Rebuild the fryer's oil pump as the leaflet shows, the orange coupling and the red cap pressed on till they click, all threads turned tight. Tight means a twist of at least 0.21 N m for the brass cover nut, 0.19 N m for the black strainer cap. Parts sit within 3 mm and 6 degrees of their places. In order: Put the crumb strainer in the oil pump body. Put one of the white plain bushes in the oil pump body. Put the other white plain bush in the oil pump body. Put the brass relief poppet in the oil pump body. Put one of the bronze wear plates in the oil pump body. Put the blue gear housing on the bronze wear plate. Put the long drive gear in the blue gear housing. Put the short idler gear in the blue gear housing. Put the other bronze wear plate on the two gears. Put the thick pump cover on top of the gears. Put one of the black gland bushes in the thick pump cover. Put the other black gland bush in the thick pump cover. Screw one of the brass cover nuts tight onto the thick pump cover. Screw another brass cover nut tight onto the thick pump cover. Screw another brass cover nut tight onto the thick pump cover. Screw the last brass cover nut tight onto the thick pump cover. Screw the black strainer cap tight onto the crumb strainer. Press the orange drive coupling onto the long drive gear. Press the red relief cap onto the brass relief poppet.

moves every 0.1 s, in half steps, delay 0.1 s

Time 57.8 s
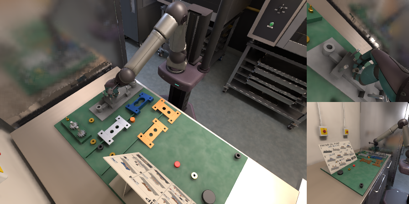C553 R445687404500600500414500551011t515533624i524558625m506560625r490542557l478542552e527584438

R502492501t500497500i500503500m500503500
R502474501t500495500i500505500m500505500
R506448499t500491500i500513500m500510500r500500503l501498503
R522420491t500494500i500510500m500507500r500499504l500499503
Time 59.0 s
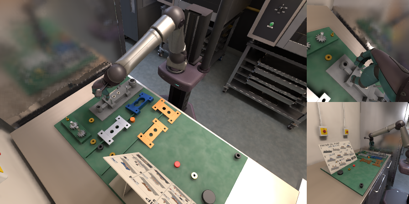C553 R432669382500600501407500537031t515524624i524570625m506570625r490540565l478540558e520589433

R351524444497434500500
R351530449499432502500l500499501
R351534454499432502500
R356544458498436503500
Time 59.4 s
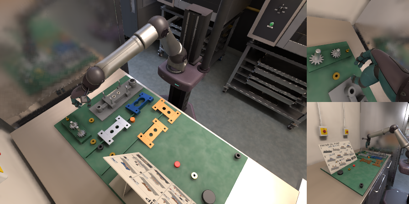C553 R409673372501600501400501501031t515524624i524570625m506570625r490540566l479539560e502599430

R367550466496440502500
R395554475496450502500
R427552487496462502500
R459538494
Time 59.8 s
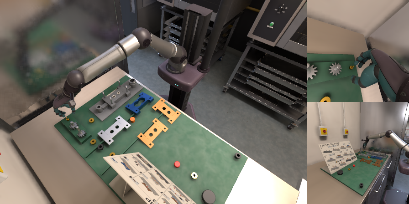C553 R391682367501600500404501472031t515524624i524570625m506570625r490540566l479539560e485613431

hold
hold
R499502502499498502500
hold
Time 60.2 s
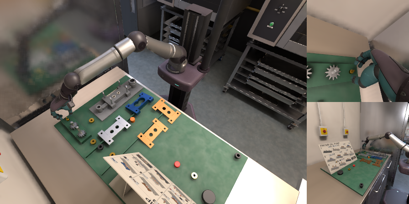C553 R388685367500600500405500468031t515524624i524570625m506570625r490540566l479539560e482615432

hold
hold
R502518501t500504500i500495500m500495500
R500536500502500501500
R500544500i500494500m500495500
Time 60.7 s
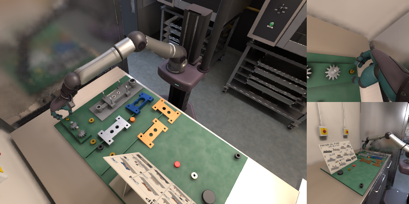C553 R388686367500600499406500467027t515526624i524568626m506568625r490540566l479539560e482616432

R502538501t500503500i500494500m500495500
R502522501t500503500i500494500m500495500
Rt500503500i500494500m500495500
Rt500503500i500494500m500495500
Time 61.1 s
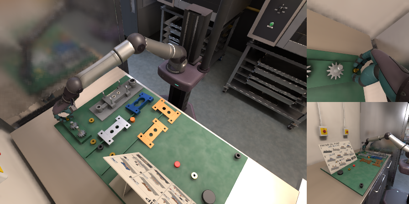C553 R388692366500600500405500467016t515530624i524560626m506561625r490540566l479539560e482617431

Rt500504500i500494500m500495500
Ri499494500m500495500
Rt500504500i499494499m500495500
Rt499500500i499497499m500499500
